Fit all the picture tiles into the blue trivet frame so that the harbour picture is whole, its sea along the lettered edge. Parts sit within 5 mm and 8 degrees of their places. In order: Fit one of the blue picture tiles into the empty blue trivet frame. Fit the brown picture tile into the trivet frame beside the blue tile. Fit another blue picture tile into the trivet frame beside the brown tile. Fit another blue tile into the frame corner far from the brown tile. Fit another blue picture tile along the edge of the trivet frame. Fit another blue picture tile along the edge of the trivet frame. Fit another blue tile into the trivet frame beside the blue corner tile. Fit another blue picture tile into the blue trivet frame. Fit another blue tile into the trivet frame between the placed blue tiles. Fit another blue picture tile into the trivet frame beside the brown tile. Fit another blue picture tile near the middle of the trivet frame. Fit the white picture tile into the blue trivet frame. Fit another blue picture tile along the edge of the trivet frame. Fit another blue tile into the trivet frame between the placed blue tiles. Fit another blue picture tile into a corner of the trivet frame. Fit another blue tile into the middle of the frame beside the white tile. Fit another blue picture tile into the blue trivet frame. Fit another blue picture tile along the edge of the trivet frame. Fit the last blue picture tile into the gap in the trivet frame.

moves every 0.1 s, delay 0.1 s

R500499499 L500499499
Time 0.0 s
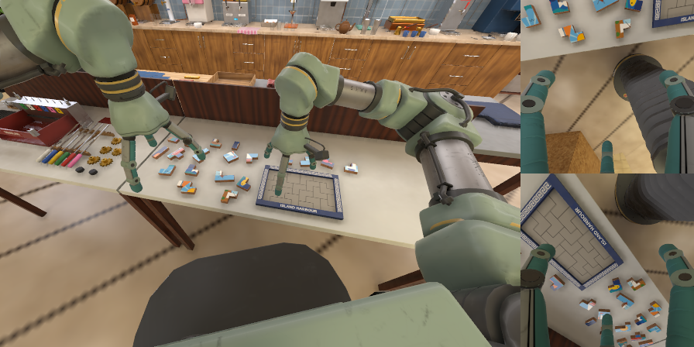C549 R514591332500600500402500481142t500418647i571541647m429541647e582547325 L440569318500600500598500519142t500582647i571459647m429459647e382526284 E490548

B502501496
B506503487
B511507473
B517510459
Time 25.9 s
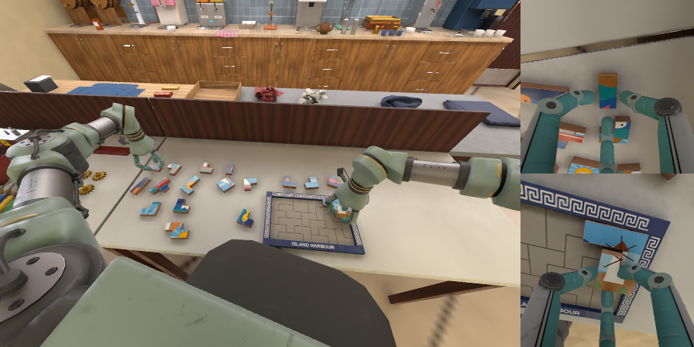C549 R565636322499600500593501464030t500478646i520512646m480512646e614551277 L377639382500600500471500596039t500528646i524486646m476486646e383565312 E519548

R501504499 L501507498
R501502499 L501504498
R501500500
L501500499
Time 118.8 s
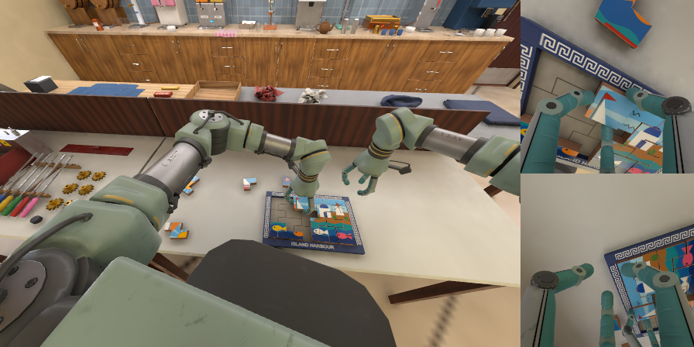C549 R581622342500600500419500442043t500471646i526515647m475515647e611551279 L532640335501600501558499581053t500537646i523486646m465480646e463563336 E519548

Lt500503500i503498500m497499500
Lt500504500i503498500m497498500
Lt500505500i512493500m495497500
Li512494500m498499500
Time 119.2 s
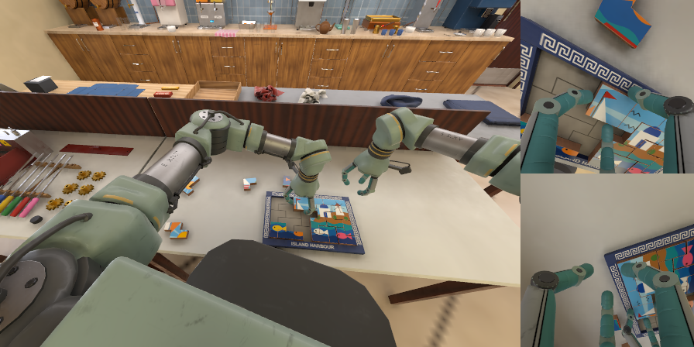C549 R581622342500600500419500442043t500471646i526515647m475515647e611551279 L532640335501600501558499581060t500541646i526484646m462478646e463563336 E519548

Li509495500m501500500
hold
hold
L499495499
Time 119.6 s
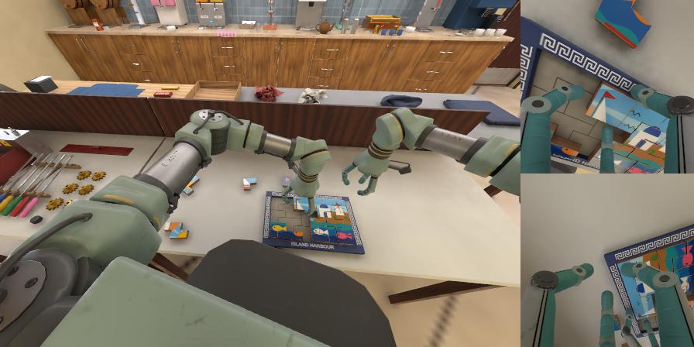C549 R581622342500600500419500442043t500471646i526515647m475515647e611551279 L532640335501600501558499581072t500544646i537478646m461477646e463563336 E519548

R498499499 L498490499
R494500501 L496484500500499500500
R486501503 L490482501500497500500
R468505510 L470484505500490500500
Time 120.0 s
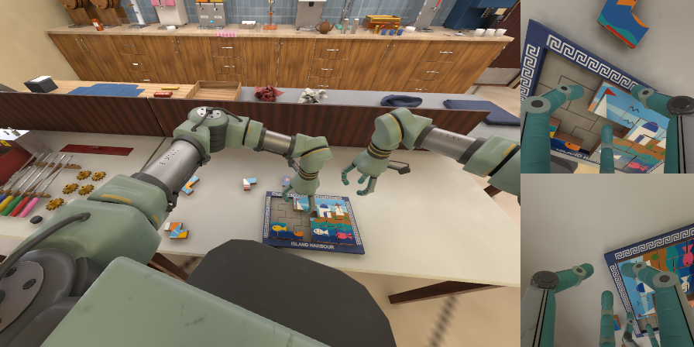C549 R580622342500600500419500442043t500471646i526515647m475515647e611551279 L531636335500600501558499582072t500544646i538478646m462477646e463562336 E519548

R449510516 L447488509500483500500
R432515522 L428493513500477500500
R423517525 L421496513499475500500
R420517525 L420498513499474500500
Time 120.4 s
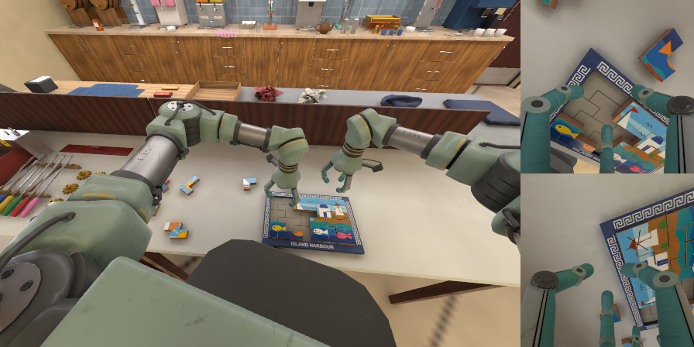C549 R561627348500600499419499442043t500471646i526515647m475515647e600554287 L513633339500600501539499592072t500544646i538478646m462477646e447559338 E519548

R422517525 L421499512500474500500
R427515523 L422499512500474500500
R435512520 L422499512500475501500
R453509514 L422498513500475501500
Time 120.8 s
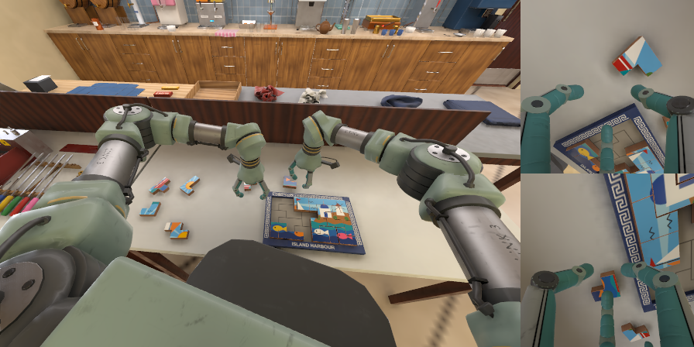C549 R534633357500600499419499442043t500471646i526515647m475515647e577560299 L484633343501600501507499600072t500544646i538478646m462477646e419559334 E519548

R472506508 L422499512500474501500
R490504502 L423499512500474500500
R498501499501500500500 L424499512500474500500
L423499513500475501500
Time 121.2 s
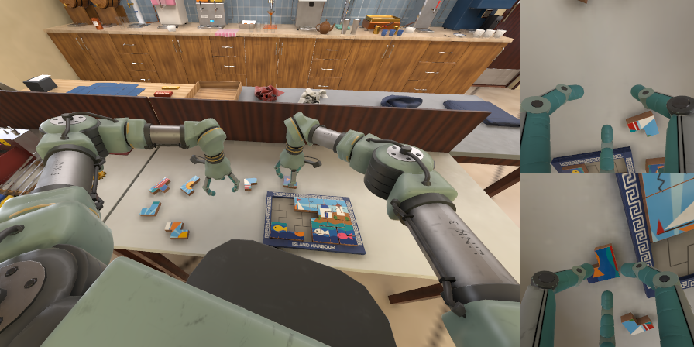C549 R524636361500600499419500442043t500471646i526515647m475515647e562563302 L456633348501600500475500597072t500544646i538478646m462477646e395559322 E519548

L423501513500475501500
L427503512499476501500
L435504511500478500500
L453505508500484500500
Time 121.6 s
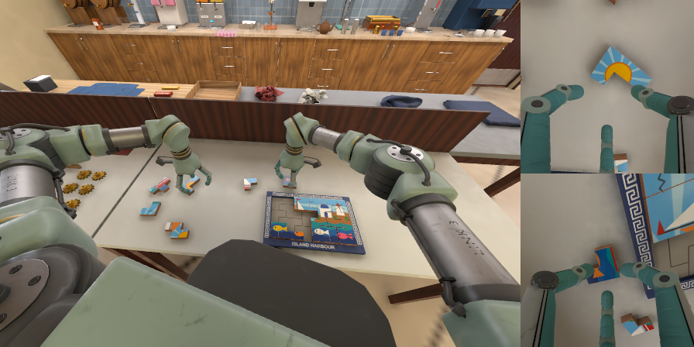C549 R524636361500600500419500442043t500471646i526515647m475515647e562563302 L429634353500600500446500584072t500544646i538478646m462477646e379558308 E519548

L472505503500491501500
L489503501500496501500
hold
L500499499
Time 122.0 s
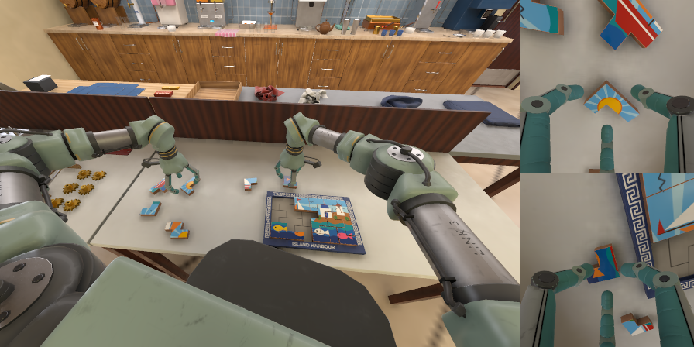C549 R524636361500600500419500442043t500471646i526515647m475515647e563563302 L418636355500600500436500577072t500544646i538478646m462477646e374558303 E519548

hold
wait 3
L503498498
hold
hold
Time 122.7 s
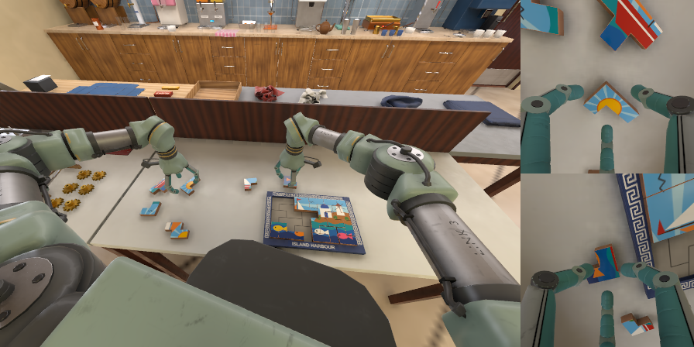C549 R524636361500600500419500442043t500471646i526515647m475515647e562563302 L418636355500600500436500577072t500544646i538478646m462477646e374558303 E519548

hold
R500502498
R500506498500499500500
R500510498
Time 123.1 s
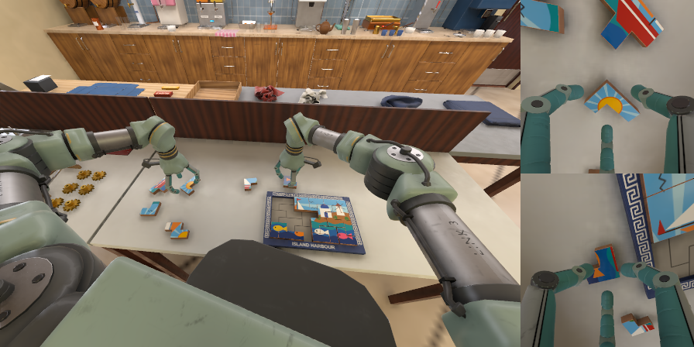C549 R524636361500600500419500442043t500471646i526515647m475515647e562563302 L419636355500600500436500577072t500544646i538478646m462477646e374558303 E519548

R501511499
R501511498
R501509498
R501505498
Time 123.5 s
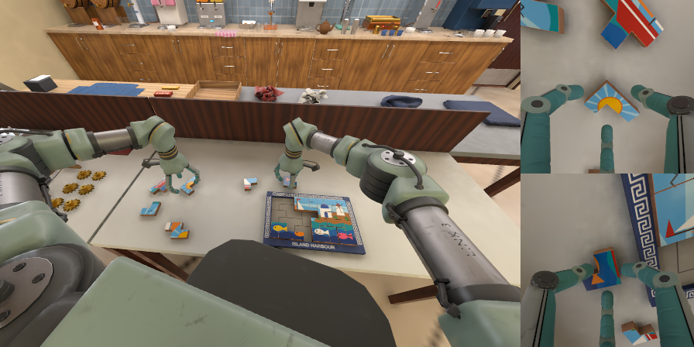C549 R524641361500600500419500441043t500471646i526515647m475515647e561566302 L419636355500600500436500577072t500544646i538478646m462477646e374558303 E519548

R501502498
hold
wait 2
Rt500503500i496498500m504498500
Rt500504500i495497500m504497500
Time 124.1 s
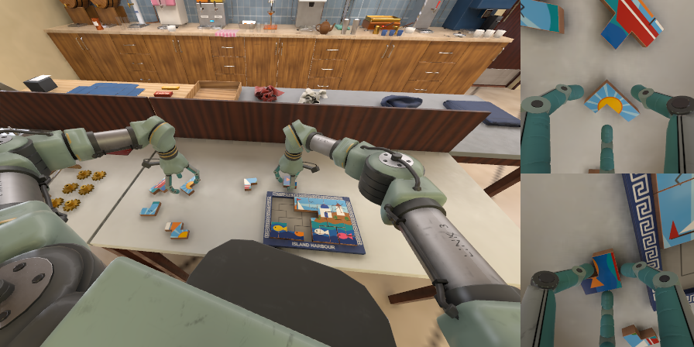C549 R524642361500600500419500441043t500471646i526515647m475515647e561567302 L419636355500600500436500577072t500544646i538478646m462477646e374558303 E519548

Rt500504500m504497500
Rt500504501i495497500m504497500
Rt500504501i495497500m505498500
Rt500501500i497498499m503499499
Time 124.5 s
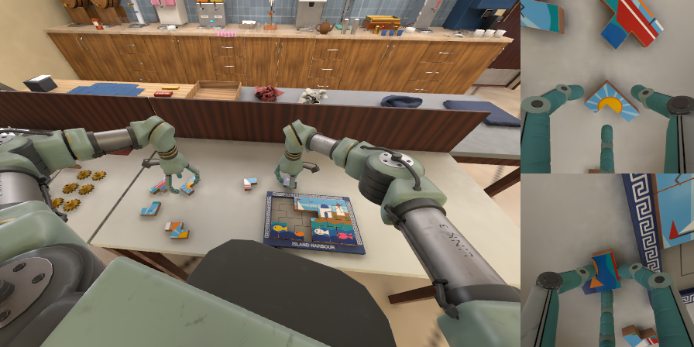C549 R524642361500600500419500441033t500475647i521512647m479512647e561567302 L419636355500600500436500577072t500544646i538478646m462477646e374558303 E519548

Rt500505497i491495496m508495496
Rt500510495i486492493m514492493
Rt500512495i484491492m515491493
R500493498i485492492m515492493
R500486498m514492493
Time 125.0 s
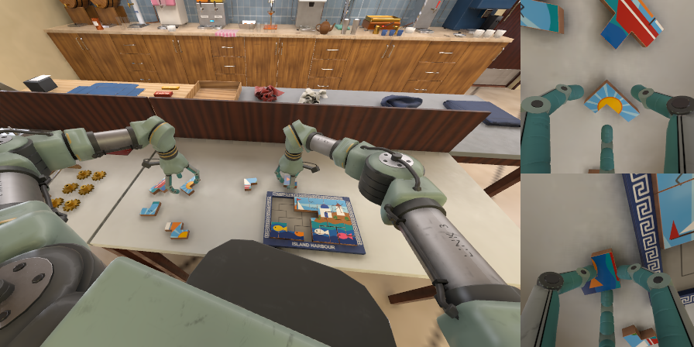C549 R524642361500600500419500441030t500476646i520511647m480511646e561567302 L419636355500600500436500577072t500544646i538478646m462477646e374558303 E519548

R501478497500498500500i486492493
R502475495500494500500t500511495
R503477487500479500500
R505483477500463500500
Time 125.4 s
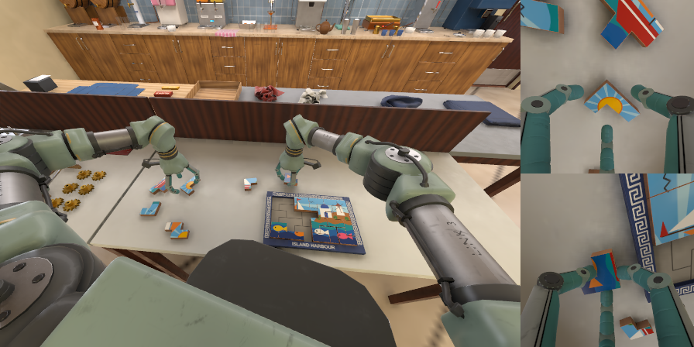C549 R524636360500600500421500439030t500476646i519511646m480511646e563563302 L419636355500600500436500577072t500544646i538478646m462477646e374558303 E519548

R506490470500451500500
R507495467500445501500
R507498467500444501500
R507499467500443500500
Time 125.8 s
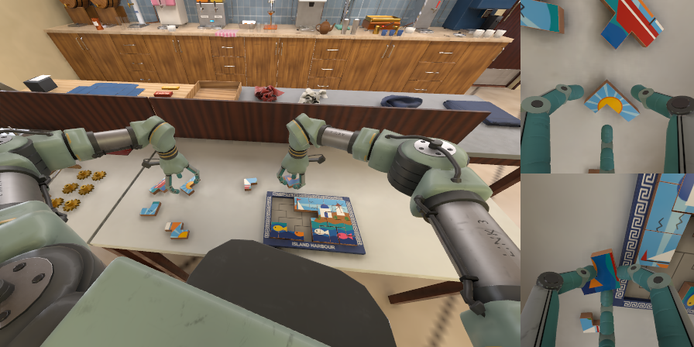C549 R526632352500600500463500407030t500476646i519511646m480511646e573558301 L419636355500600500436500577072t500544646i538478646m462477646e374558303 E519548

R507499467500443500500
R506499466499443500500
R507498467499443500500
R507498467500444500500
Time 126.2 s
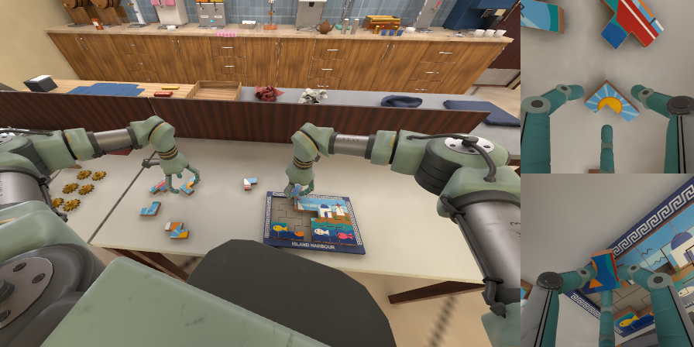C549 R528632340500600500534500406030t500476646i519511646m480511646e582554298 L419636355500600500436500577072t500544646i538478646m462477646e374558303 E519548

R507498467500444500500
R507499467500443500500
R507499467499443500500
R507499467499443500500
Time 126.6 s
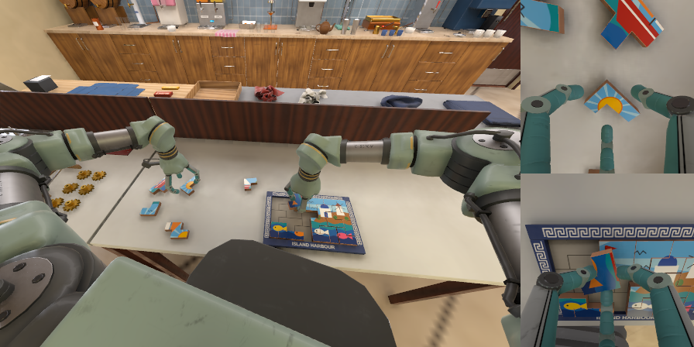C549 R531632329500600501587500451030t500476646i519511646m480511646e588549295 L419636355500600500436500577072t500544646i538478646m462477646e374558303 E519548

R507499467500444500500
R507500468500444501500
R507502469500447500500
R506503472499452500500
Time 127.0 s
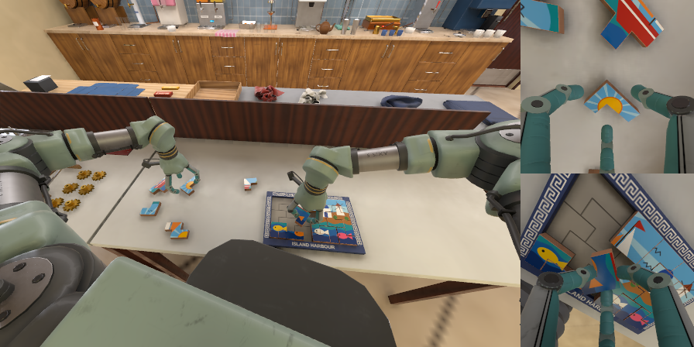C549 R533633317500600501598500520030t500476646i519511646m480511646e592544293 L419636355500600500436500577072t500544646i538478646m462477646e374558303 E519548

R504504480500465500500
R502503488500479500500i487491493
R501502494500491500500
hold
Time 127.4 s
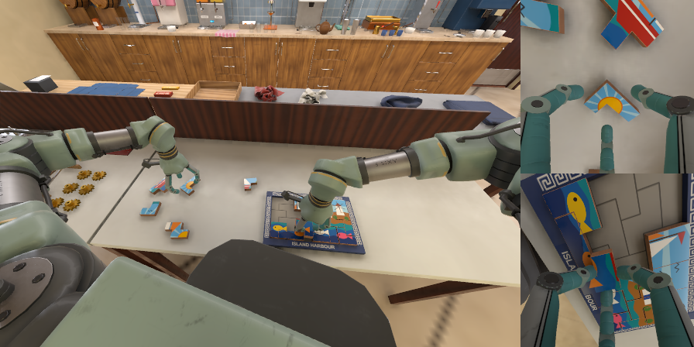C548 R535634310500600500578500563030t500476646i519511646m480511646e594541292 L419636355500600500436500577072t500544646i538478646m462477646e374558303 E519548

hold
hold
R502501500500500503500 L500502498t500492500i493504500m507504500
R502502500501500505500 L499506498t500488500i490506500m510506500
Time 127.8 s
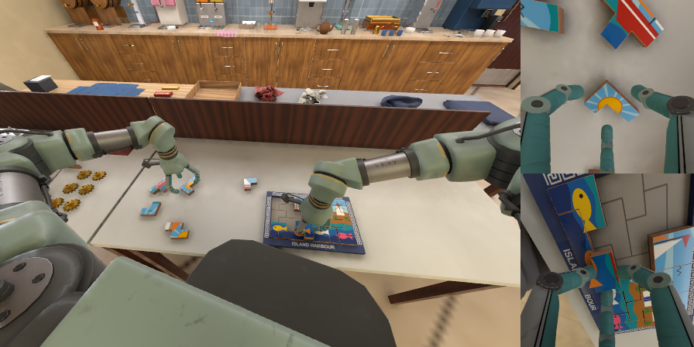C549 R535635309500600500576500565030t500476646i520511646m480511646e594541292 L419636355500600500436500577071t500544646i538478646m462478646e374558303 E519548

R503503500501500507500 L499510498t500489500i490506500m510506500
R503503499502500507500 L500511499t500498500i497502500m503502500
R503503499501500506500 L501510499t500494499i492505498m508505498
R501504499501500504500 L500508499t500499500i499501500m501501500
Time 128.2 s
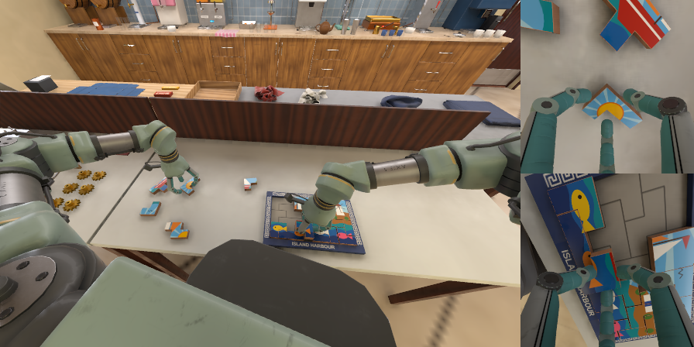C548 R535636310492600502576505565030t500476646i520511646m480511646e598544289 L418640355500600500436500577050t500533646i528484646m471483646e374559303 E519548

R501502499 L500505499t500494498i494504498m506504498
Lt500501500i501499501m498499501
R502499498 L501500498t500501501i502499501m499499501
R502499498
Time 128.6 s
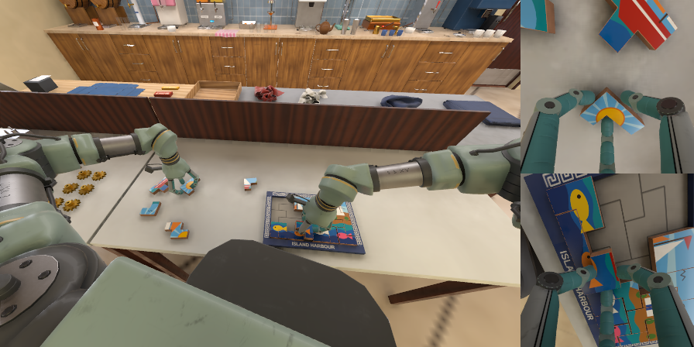C549 R535637310489599502576507565030t500476646i520511646m480511646e601546288 L418642355500600500436500577042t500530646i525486646m475485646e375560304 E519548

R502499498500500498500
R500499499500500495500
R498499499499500493500
R498499499499500492500 L500499499
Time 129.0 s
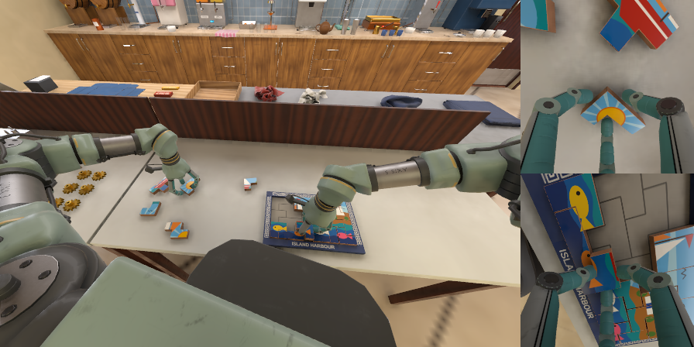C548 R536637310493600502576504565030t500476646i520510646m480511646e599546289 L418642355500600500436500577045t500531647i527485646m474484646e375560304 E519548

R499499499499500494500
R502499498500500496500
R503499497500500498500 L501498499
Rt500512495m513491493
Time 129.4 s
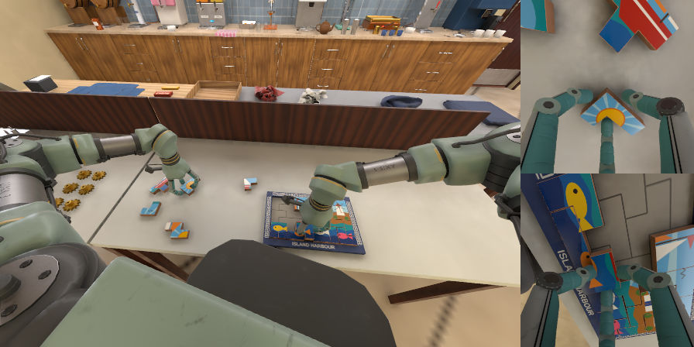C549 R536638310500600501576500565030t500476646i520510646m480511646e595544292 L418642355500600500436500577045t500531647i527485646m474484646e375561304 E519548

R501499498
hold
hold
Rt500506498i493496497m507496497 Lt500495500i496502500m504502500
Rt500499500i500499500m501500500
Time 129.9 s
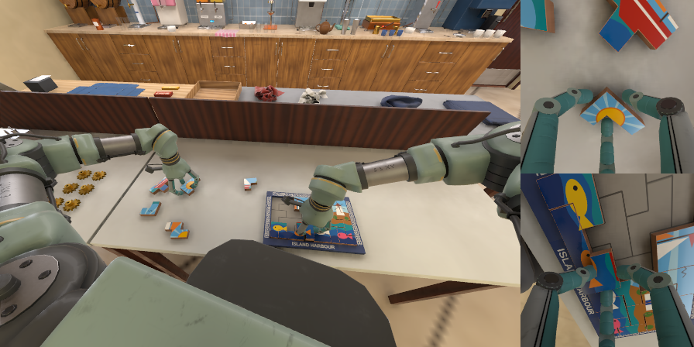C548 R536638309501600501576499565030t500476646i520510646m480510646e594543292 L418642355500600500436500577045t500531647i527485646m474484646e375561304 E519548

Rt500498500i501501500m499501500 Lt500495500i496502500m504503500
Rt500498500i502501500m498501500 Lt500495500i496502500m504503500
Rt500497500i503502500m497502500 Lt500495500i496502500m504503500
Lt500499500i496502500m504502500
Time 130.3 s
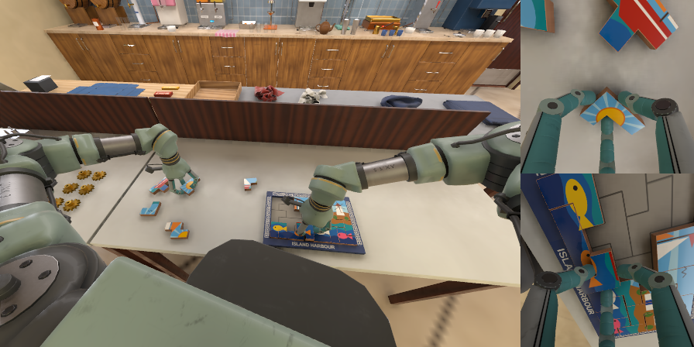C548 R536638309501600501576499565034t500473646i522511647m479512646e594543292 L418642355500600500436500577035t500525647i523487647m478487646e375561304 E519548

R501499499i503502500m497502500 Lt500497498i496503498m504502498
Ri502502500 Lt500492496i491506495m509505495
Ri502502500m498502500 Lt500487495i486508493m514508493
Li486508493m514508493
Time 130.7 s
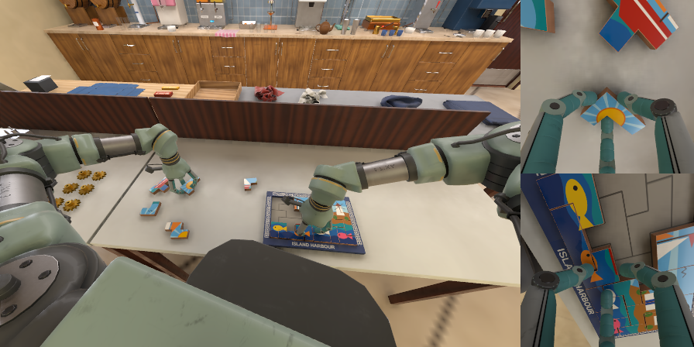C548 R536638310501600501576499565041t500471646i525513647m476513646e594543292 L418642355500600500436500577031t500523646i521488646m479488646e375561304 E519548

R500491498t500499500 L501495499
R500476498 L501489498m514509493
R502457498 L502482498501501500500
R505442498500501500500 L504476498e499490500
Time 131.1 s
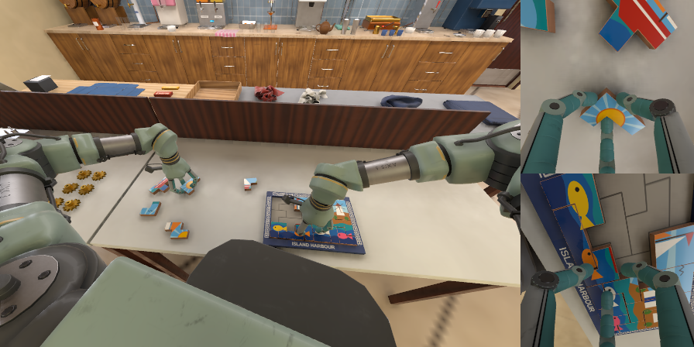C549 R536635309501600501576499565043t500470646i526515647m474515646e594541291 L418641355500600500436500577030t500522646i520488646m480488646e375560303 E519548

R519440494500506500500 L520476496500506500500
R542451489500513500500 L545480491500514500500
R565469483500519500500 L569487487500522500500
R578485481500522500500 L583492485500526500500
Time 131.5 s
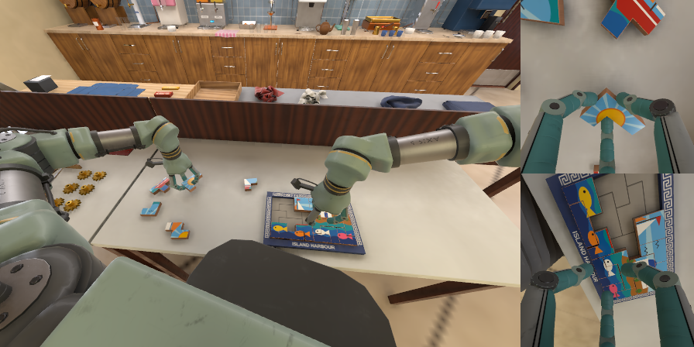C548 R543616308501600501580499560044t500470646i526515647m474515646e602528284 L425635354500600500442500582030t500522646i520488646m480488646e377558306 E519548

R582495480500524501500 L586496484500527500500e549503544
R582499479499524500500 L586498484500527500500
R581500479499524500500 L584498484500527500500
R580499479500524499500 L584498483500527500500
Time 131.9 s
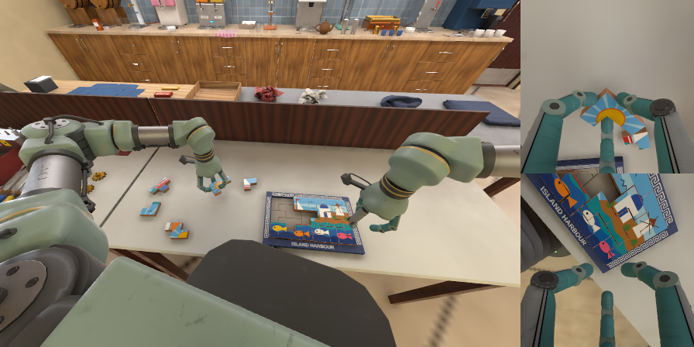C548 R570612302500600501594500534044t500470646i526515647m474515646e622527261 L454633349500600500472500596030t500522646i520488646m480488646e391559320 E519548

R580499479500524500500e532520435 L585498483500527499500
R581499480500524499500e526522438 L586500484500527499500
R581499480500524500500e520526443 L583501484500526499500
R581499480500524499500e514522449 L577502485500524500500
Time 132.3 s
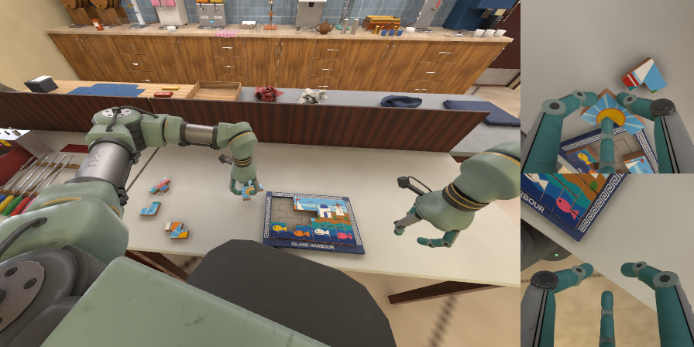C548 R600612295500600500600500504044t500470646i526515647m474515646e635533236 L485633343500600500506500600030t500522646i520488646m480488646e417560334 E519548

R578498480500523499500 L561503488500519500500
R572498481499521499500 L540504492500513499500
R557498485499517499500 L519503495500507499500
R536498490500512499500 L505501498
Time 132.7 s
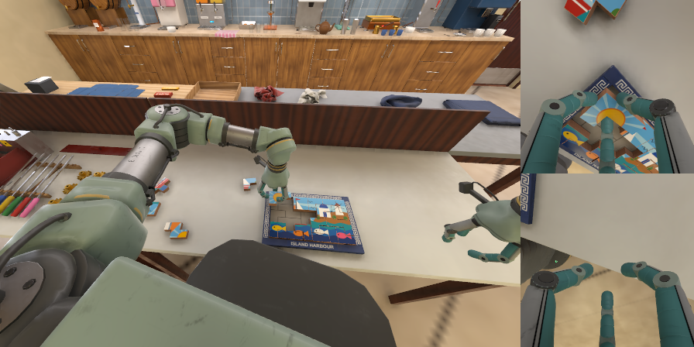C548 R628612288499600500597501476044t500470646i526515647m474515646e638540219 L509634339499600500531500595030t500522646i520488646m480488646e440561338 E519548

R518498495500506499500
hold
hold
hold
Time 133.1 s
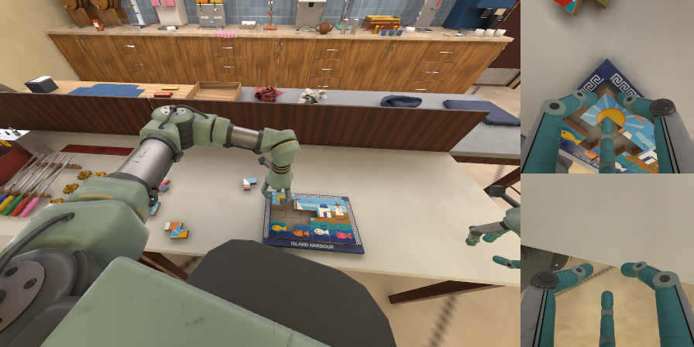C548 R639612286500600500594500465044t500470646i526515647m474515646e639541216 L511635339500600500533500594030t500522646i520488646m480488646e442562338 E519548

hold
hold
R497498500 L498499499
L497499500
R497498500 L497499500
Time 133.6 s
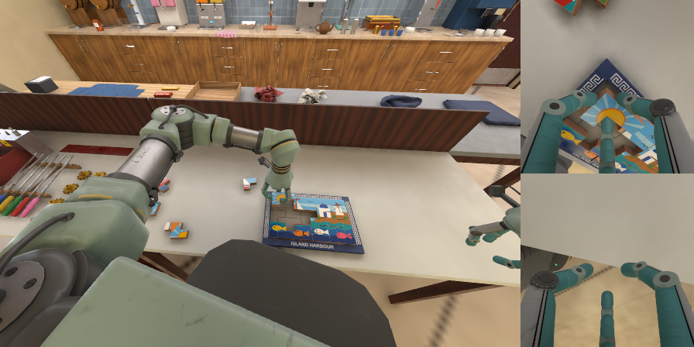C548 R639612286500600500594500465044t500470646i526515647m474515646e639541216 L511635339500600500533500594030t500522646i520488646m480488646e441562338 E519548

hold
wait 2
L498501499501501499500
L498503499502502498500
L498504499
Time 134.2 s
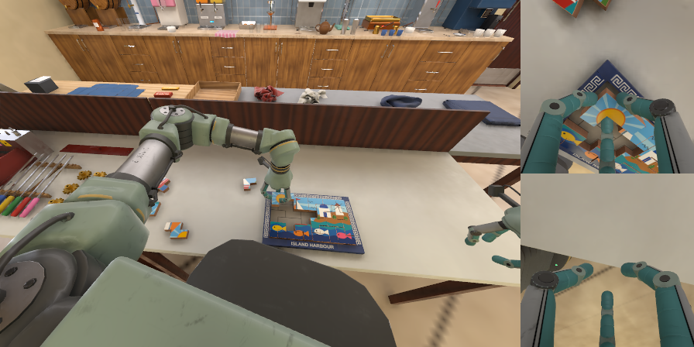C548 R638612286500600500594500465044t500470646i526515647m474515646e639541216 L510635339500600500534500594030t500522646i520488646m480488646e441562338 E519548

L498503500
L498503500
L498504500
L499504499
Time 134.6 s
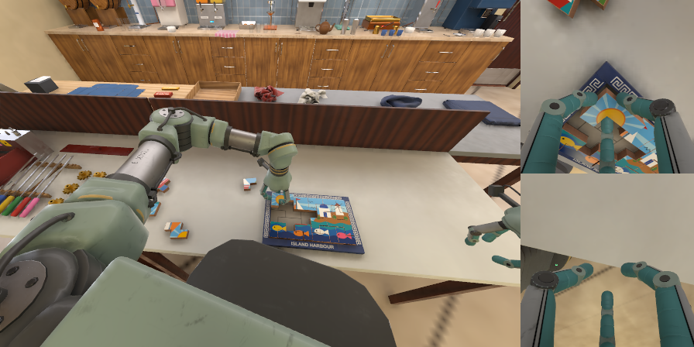C548 R638612286500600500594500465044t500470646i526515647m474515646e639541216 L510637339501600502535498594030t500522646i520488646m480488646e440563338 E519548

L499504499
L499503499
L499503499
L499501500i487508494m513510493
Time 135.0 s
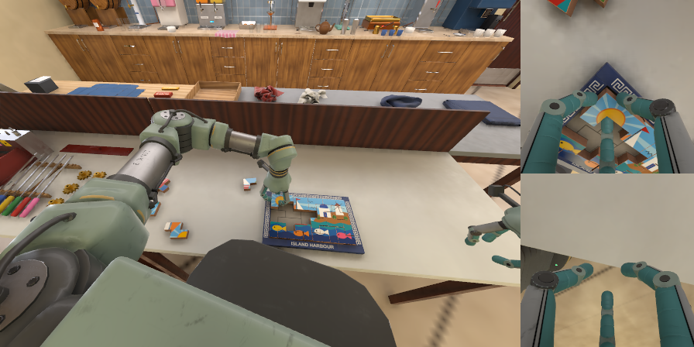C548 R638612286500600500594500465044t500470646i526515647m474515646e639541216 L510639339501600501535498594030t500522646i520488646m480488646e440564338 E519548

L498500501
hold
hold
hold
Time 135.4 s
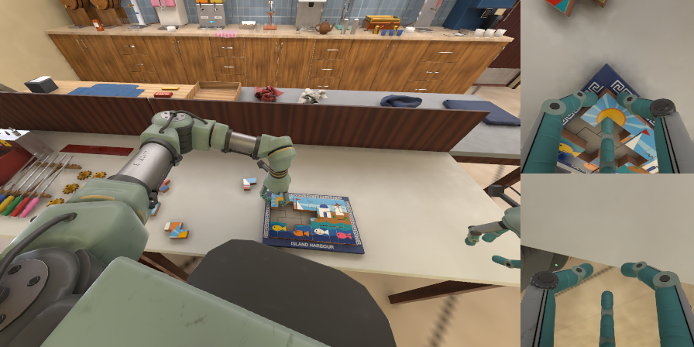C548 R638612286500600500594500465044t500470646i526515647m474515646e639541216 L510640340501600502535498594030t500523646i520488646m480489646e440565338 E519548

L499499500t500494498i494504498m507505497
Lt500499500i499500500m501500500
Lt500501500i501499500m499499500
Lt500503500i502499500m498499500
Lt500504500i503498500m497499500
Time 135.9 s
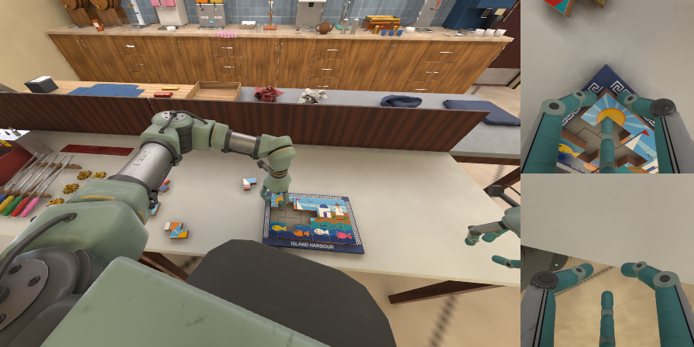C548 R638612286500600500594500465044t500470646i526515647m474515646e639541216 L510640340501600502535498594033t500524647i521487646m478487646e440565338 E519548

Lt500506500i505497500m496498500
Li505497500m496498500
Lm498498500
Li501500500m499499500
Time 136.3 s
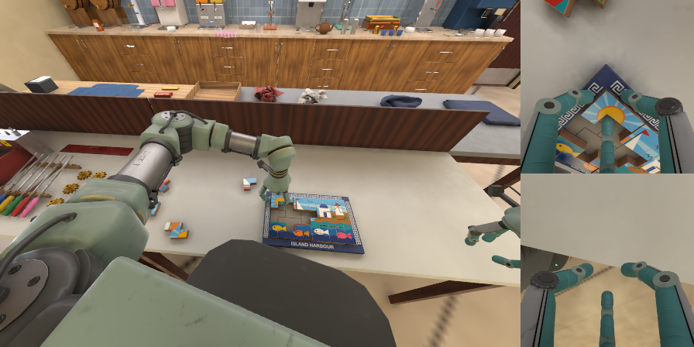C548 R638612286500600500594500465044t500470646i526515647m474515646e639541216 L510640340501600502535498594044t500530647i526485646m474485646e440565338 E519548

hold
L499496499
L499492499
L498487500
L496484502
L486483509500497500500
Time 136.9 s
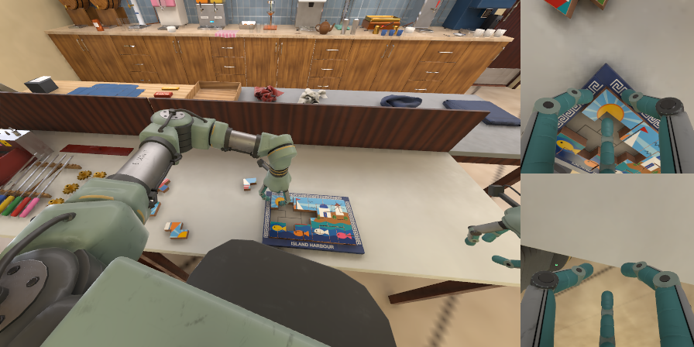C548 R638612286500600500594500465044t500470646i526515647m474515646e639541216 L510638340501600502535498594045t500531647i526485646m474485646e440563338 E519548

L472486521499494501500
L458491532499491501500
L450497538499489501500
L449501539499489500500
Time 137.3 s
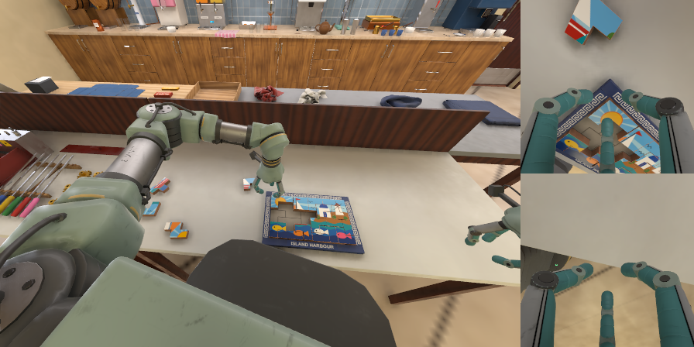C548 R638612286500600500594500465044t500470646i526515647m474515646e639541216 L502633346501600501529499596045t500531647i526485646m473485646e432560338 E519548

L452504537500489500500
R499498499 L461506530500491500500
L474506519
L486505510500497501500
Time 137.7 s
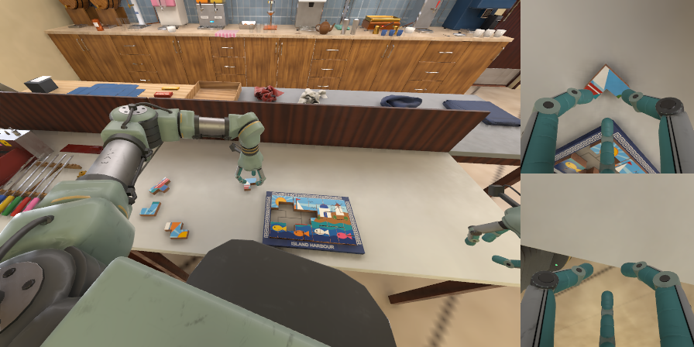C548 R638612286500600500594500465044t500470646i526515647m474515646e639541216 L485634360501600500516500599045t500531647i526485646m473485646e420560335 E519548

hold
hold
hold
hold
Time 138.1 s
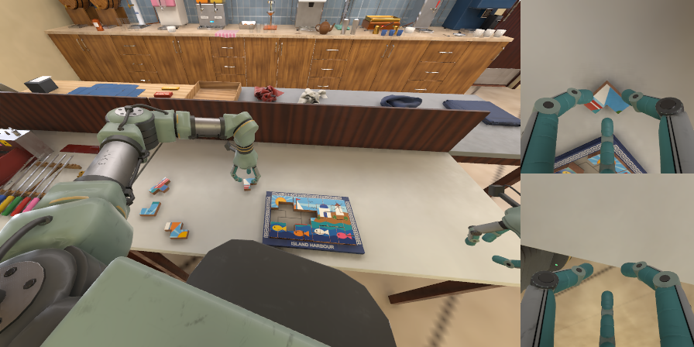C548 R638612286500600500594500465044t500470646i526515647m474515646e639541216 L481636362500600500513500599045t500531647i526485646m473485646e419560334 E519548

hold
L499503499500501499500t500499499m501500500
L499507499
L498511498t500499500
L498511499
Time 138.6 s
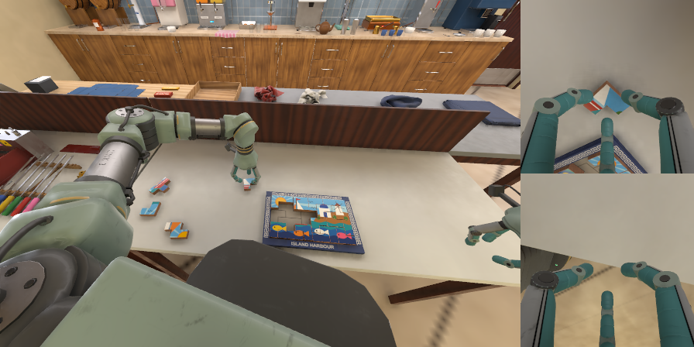C548 R638612286500600500594500465044t500470646i526515647m474515646e639541216 L482637362500600500514500599044t500530646i526485646m474485646e419561334 E519548

L499510499
L499509499
L499505499
L499503499
